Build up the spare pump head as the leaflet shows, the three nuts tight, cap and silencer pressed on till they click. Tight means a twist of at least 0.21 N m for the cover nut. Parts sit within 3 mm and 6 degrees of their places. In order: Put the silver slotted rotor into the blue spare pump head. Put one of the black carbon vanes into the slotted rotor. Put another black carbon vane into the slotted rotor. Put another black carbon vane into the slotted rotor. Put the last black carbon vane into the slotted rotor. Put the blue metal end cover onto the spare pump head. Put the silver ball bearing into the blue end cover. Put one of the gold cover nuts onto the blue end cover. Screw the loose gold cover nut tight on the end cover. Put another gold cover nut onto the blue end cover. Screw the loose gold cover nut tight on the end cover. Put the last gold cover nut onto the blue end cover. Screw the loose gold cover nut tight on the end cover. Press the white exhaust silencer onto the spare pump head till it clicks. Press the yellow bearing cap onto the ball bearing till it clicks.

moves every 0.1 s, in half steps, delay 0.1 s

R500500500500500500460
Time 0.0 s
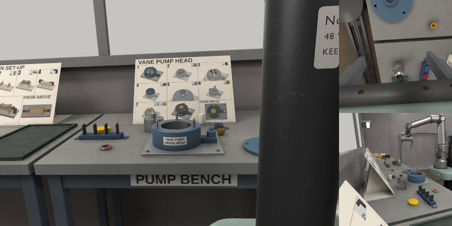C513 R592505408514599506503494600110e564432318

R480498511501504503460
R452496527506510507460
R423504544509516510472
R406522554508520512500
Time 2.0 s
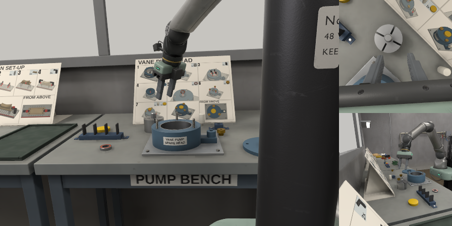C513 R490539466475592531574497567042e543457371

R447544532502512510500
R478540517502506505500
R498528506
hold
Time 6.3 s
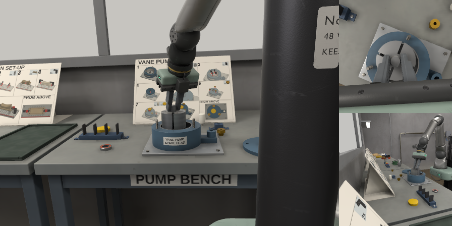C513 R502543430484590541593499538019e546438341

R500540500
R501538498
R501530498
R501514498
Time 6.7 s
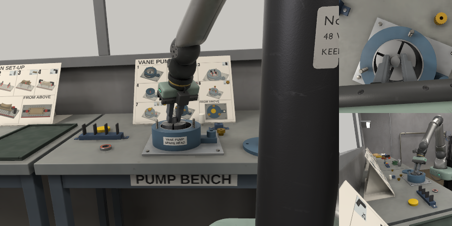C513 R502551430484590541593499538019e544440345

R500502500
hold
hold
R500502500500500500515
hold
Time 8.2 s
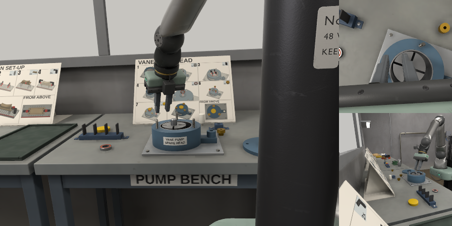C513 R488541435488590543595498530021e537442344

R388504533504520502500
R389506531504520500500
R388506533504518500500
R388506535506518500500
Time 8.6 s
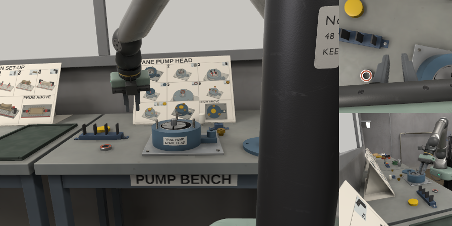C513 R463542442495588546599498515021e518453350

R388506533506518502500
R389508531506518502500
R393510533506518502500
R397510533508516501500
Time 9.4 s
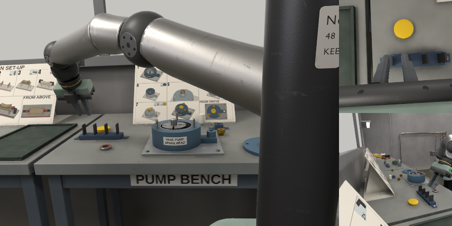C513 R423549453505585552600499493021e489498363

R497520503
R499510502
hold
hold
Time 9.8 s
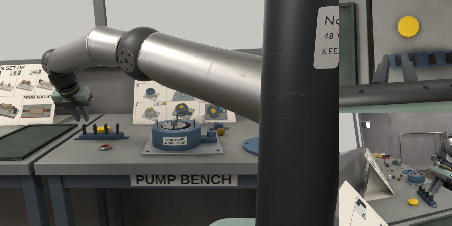C513 R423551454504585553600500493021e489499364

hold
R500502500
R502510501
R502518501500502500500
R499518502
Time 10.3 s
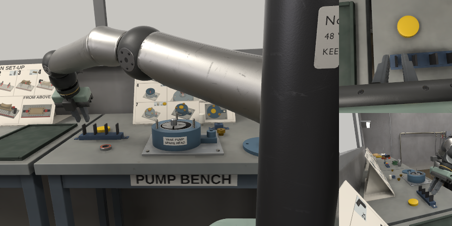C513 R423553454504585553600500492021e489499364

R499514502
R502508501
hold
R498500499
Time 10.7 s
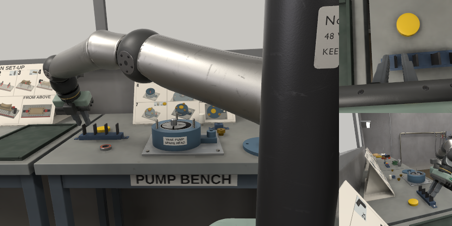C513 R423555454504585553600500492021e489500364

R500500500500500500479
hold
R500500500
hold
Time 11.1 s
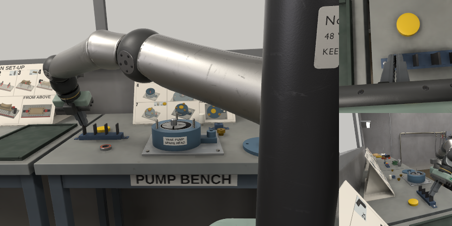C513 R423556454504585553600500492003e489500364

hold
hold
R500474500
R504444500
R525420491
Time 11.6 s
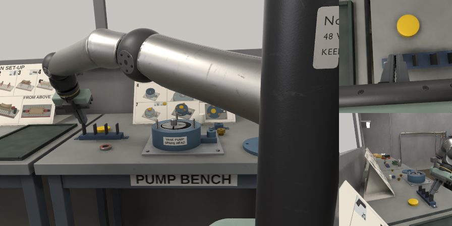C513 R423549454504585553600500492003e489498364

R549416482
R571430471
R586460467
R598476463
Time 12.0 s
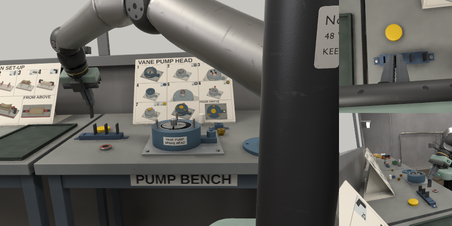C513 R438535449504584553600500492003e499472354

R609484457
R617490454
R619492455
R619492455
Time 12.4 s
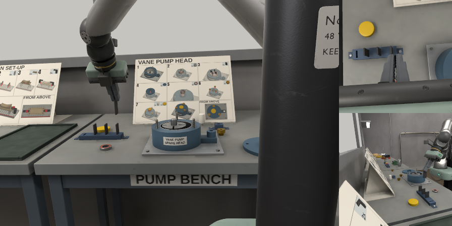C513 R463532439504584554600501492003e515451342

R619490455
R618490456
R614496457
R604508459
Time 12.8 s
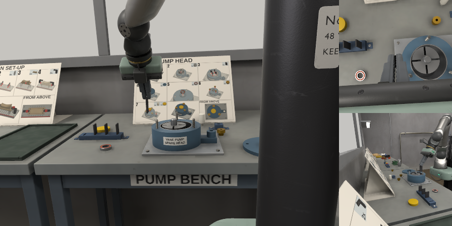C513 R489530429504585553600500492003e532439332

R588526467
R559538479
R526540489
R505530498
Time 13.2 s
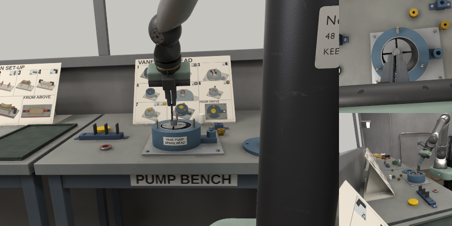C513 R502537424504585553600500492003e538437329

R500516500
hold
R500498500500498500500
hold
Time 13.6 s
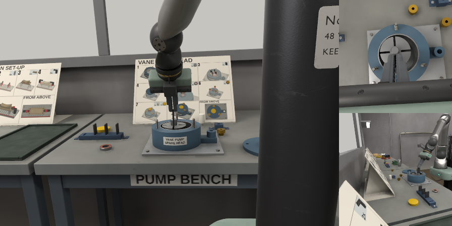C513 R502539424504585553600500493003e537437329

R500500500
R500504500
R500508500
R498510499
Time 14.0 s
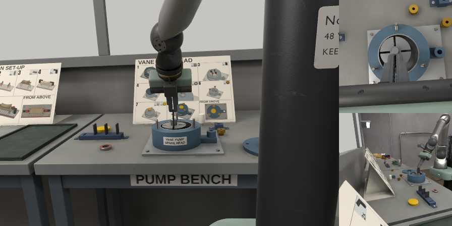C513 R502540424504585553600500493003e536437329

R498510499
R500508500
hold
R500502500
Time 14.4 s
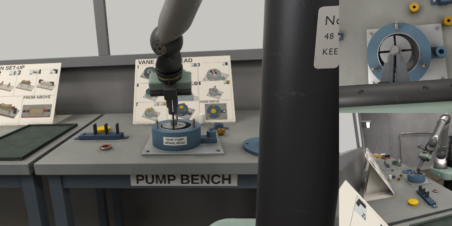C513 R502542424504585553600500493003e536438330

hold
hold
R500522500
R500544500
R500546500
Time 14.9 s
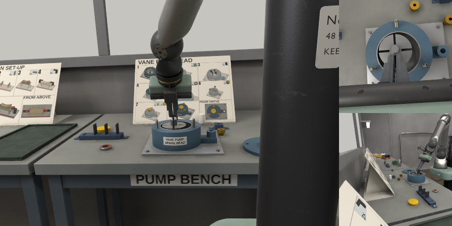C513 R502547424504585553600500493003e532439331

R500534500
R500520500
hold
hold
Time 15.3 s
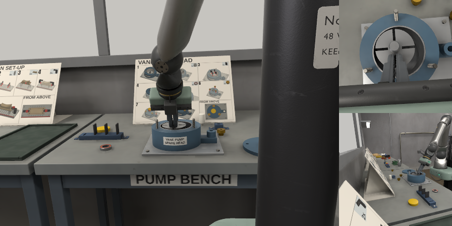C513 R502552424504585553600500493003e529441333

R500500500500500500510
hold
hold
hold
hold
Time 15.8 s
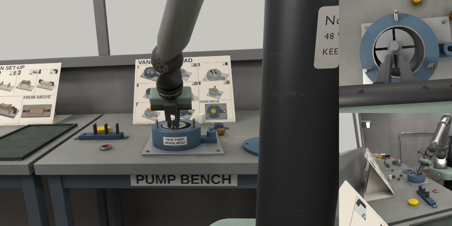C513 R502552424504585553600500493013e529441333

hold
R495474502
R484450508
R449452522497500501500
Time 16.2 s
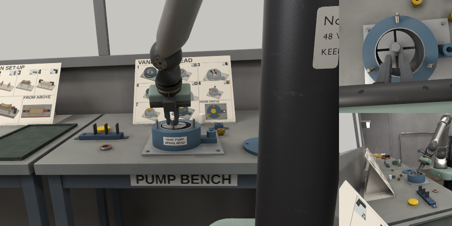C513 R500546425504585553600500493013e532439332

R413470537496500500500
R394488546496500500500
R392498546496500500508
R391504547496500500500
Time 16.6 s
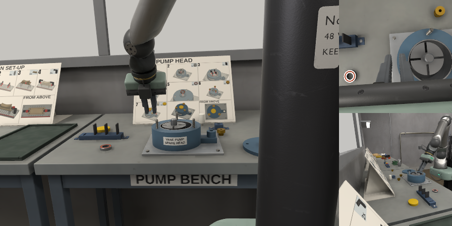C513 R479542434504587550600500493020e522446341

R389506547496500500500
R389506547496500500500
R391504547497500501500
R394506546497500503500
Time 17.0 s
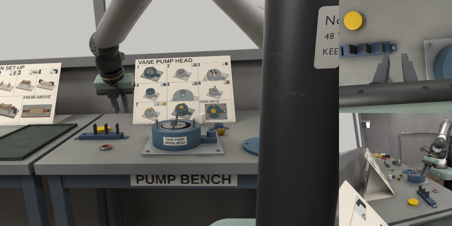C513 R455543444505589546600499492021e508462352

R397508543497500503500
R409516540497500501500
R426524532
R459530520
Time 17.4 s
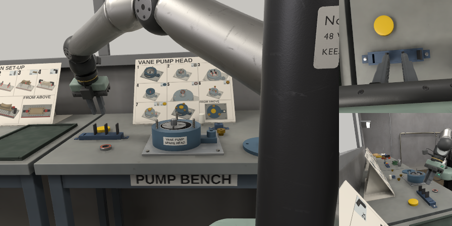C513 R435547452504590544600499492021e497485364

R486530507
R497514501
R497506501499500502500
hold
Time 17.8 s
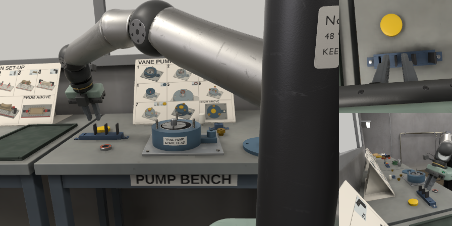C513 R433551453504590544600500492021e495488365

hold
R501510498
R500520500
R500520500
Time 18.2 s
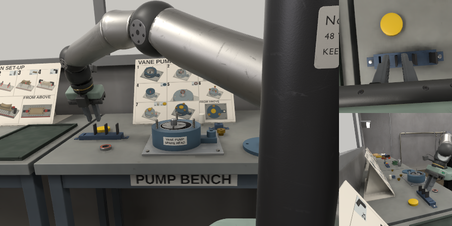C513 R433553453503590544600500492021e495489365

R500514500
R500506500
R500504500
hold
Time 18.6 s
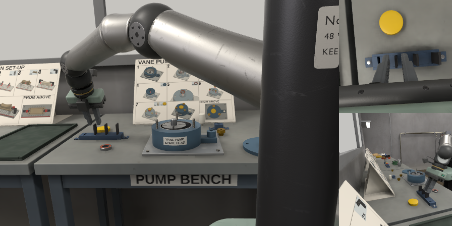C513 R433556453503590544600500492021e495489365

R500500500
R500500500500500500479
hold
hold
hold
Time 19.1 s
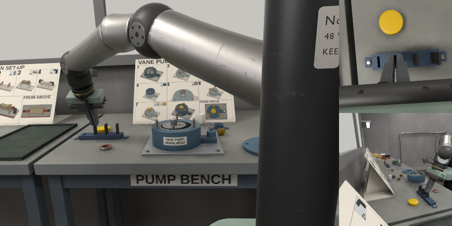C513 R433556453503590544600500492003e495489365

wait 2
R500474500
R504448500500496500500
R522424494496486498500
R545416486491474496500
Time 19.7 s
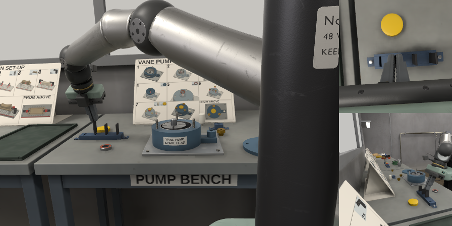C513 R434548453502590543600500495003e498483364

R575428477489458495500
R598454468487442495500
R610472461486434496500
R611482462487432499500
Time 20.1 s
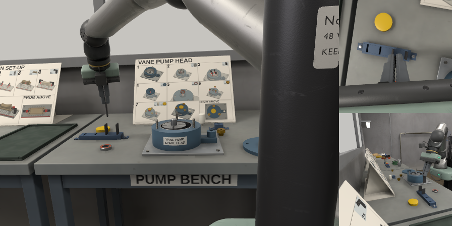C513 R452534448491593535595497531003e519459360

R613488463491430501500
R614490461493430501500
R614490461496430505500
R613490463499430508500
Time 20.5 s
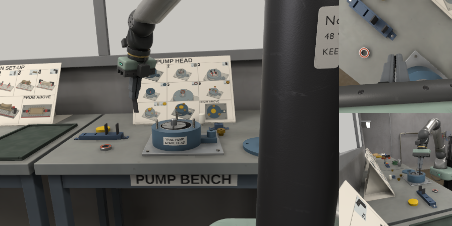C513 R477532439476595521566500575003e545446357

R612492467502432512500
R605500466503436512500
R590518471505446513500
R569534479504458510500
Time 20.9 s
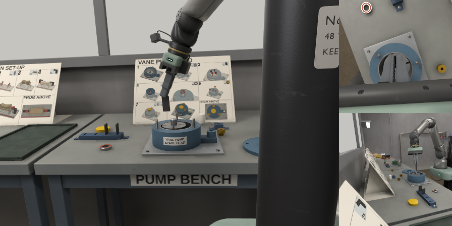C513 R500531431461592508523501597003e563442352

R539540490502476505500e523508512
R512536497e505508515
R500522500500498500500e500504511
hold
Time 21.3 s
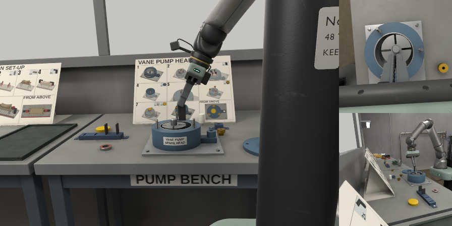C513 R507539429456590503508500600003e566443355

hold
hold
R500504500
R503510499
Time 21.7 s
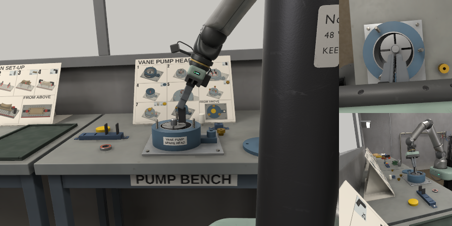C513 R507539429456590503507500600003e566443355

R503512499
R500510500
hold
R500502500
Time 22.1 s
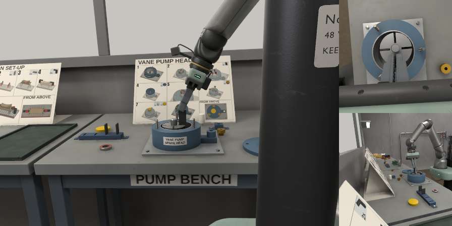C513 R508542429456590503507500600003e567444356

hold
hold
R500522500
R500544500
R500548500
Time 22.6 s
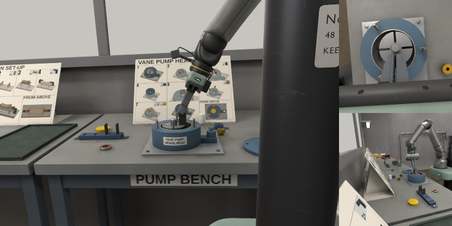C513 R508546429456590503507501600003e567445358

R500536500
R500520500
hold
hold
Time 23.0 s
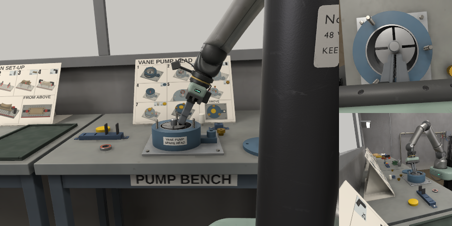C513 R508552429456590503507500600003e567447361

hold
R500500500500500500510
hold
hold
hold
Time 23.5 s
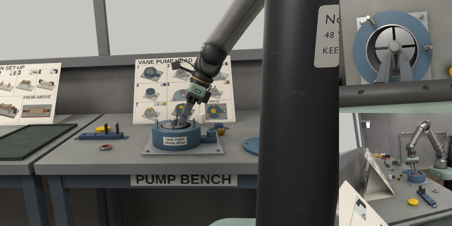C513 R508552429456590503507500600013e567447361

hold
hold
R495474502500502500500
R484452506499510497508
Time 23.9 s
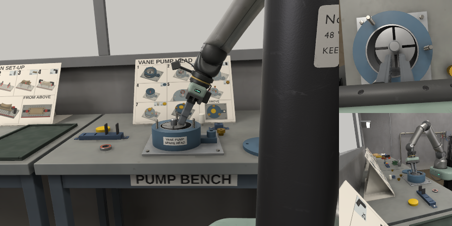C513 R508551429456590503508501600013e567446360

R452454517495532491500
R418468530493556486500
R398486535493568486500
R396496536497574488500
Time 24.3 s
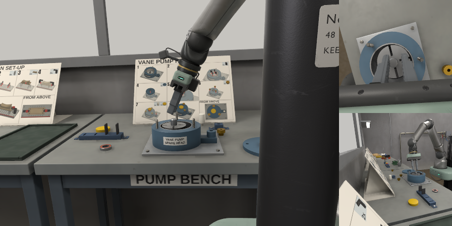C513 R495542434465593511537503593021e552445358

R396504541499576491500
R394506540503574493500
R395506538506574496500
R395506538509574499500
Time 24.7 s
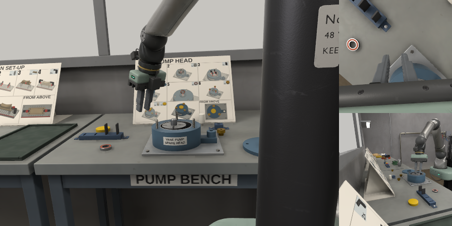C513 R472543442482595526581499558021e528453359

R399510538513574501500
R404514538514570504500
R415520532514558504500
R435528525514546504500
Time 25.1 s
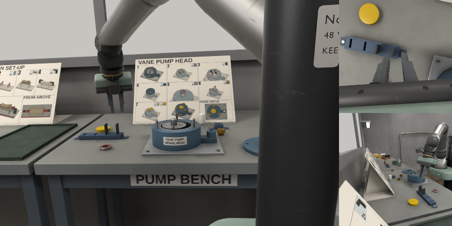C513 R450544450498592539600498509021e504471359

R463532515509526504500
R487530505
R499518502
R500508500
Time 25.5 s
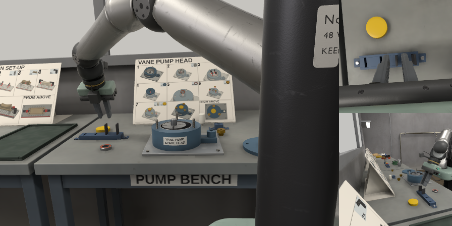C513 R443551453504590543600500492021e498478360

hold
hold
R500510500
R501520498
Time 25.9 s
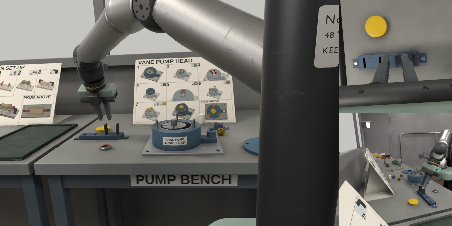C513 R443551453503590544600500492021e498478360

R501522498
R500514500
R500508500
R500504500
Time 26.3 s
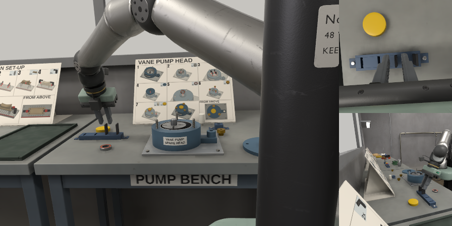C513 R443555453503590544600500492021e498479360

hold
R500502500500500500479
hold
hold
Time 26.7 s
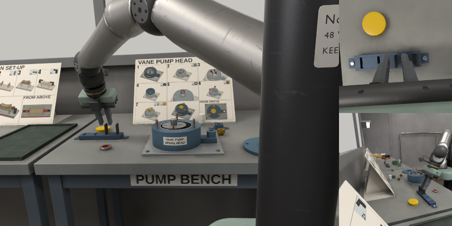C513 R443556453503590544600500492003e498479360

hold
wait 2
R502478501
R504452500
R517428496
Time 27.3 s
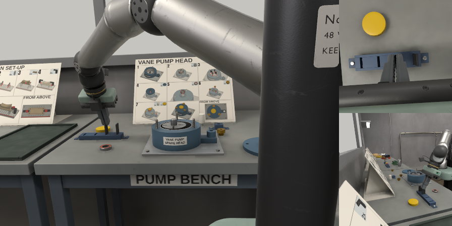C513 R443552453503590544600500493003e499477360

R536420491
R566430482
R591452475
R605472473
